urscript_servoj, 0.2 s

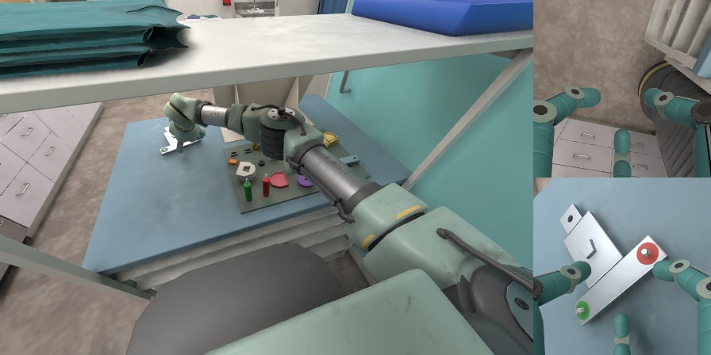R joints 88 -5 -92 47 -135 64 12, 744 102 48, 62 21 -75, -61 -48 -63, 70, tips 0 -43 147, 37 21 147, -38 21 147. L joints 131 92 -102 111 -150 159 -92, 302 520 156, 0 0 -100, 72 -70 0, 50, tips 0 33 147, 29 -16 147, -29 -16 147. Torso joints 303. Base. Head -18 48. Camera 100 -20 466, 64 -20 -74, -30 -95 0
servoj([1.5322, -0.0941, -1.6034, 0.8267, -2.3594, 1.1169, 0.2025]) # right
rq_move(130) # right
set_thumb([0.000, -0.043, 0.147]) # right
set_index([0.037, 0.021, 0.147]) # right
set_middle([-0.038, 0.021, 0.147]) # right
servoj([2.2853, 1.5986, -1.7862, 1.9423, -2.6124, 2.7747, -1.5987]) # left
rq_move(166) # left
set_thumb([0.000, 0.033, 0.147]) # left
set_index([0.029, -0.016, 0.147]) # left
set_middle([-0.029, -0.016, 0.147]) # left
set_torso([0.303])
set_base([0.000, 0.000, 0.0000])
set_head([-0.3055, 0.8355])

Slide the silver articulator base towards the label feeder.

servoj([1.5668, -0.0925, -1.6476, 0.7565, -2.2703, 1.0494, -0.2058]) # right
rq_move(129) # right
set_index([0.028, -0.016, 0.147]) # left
set_middle([-0.028, -0.016, 0.147]) # left
set_base([0.000, 0.000, 0.0002])
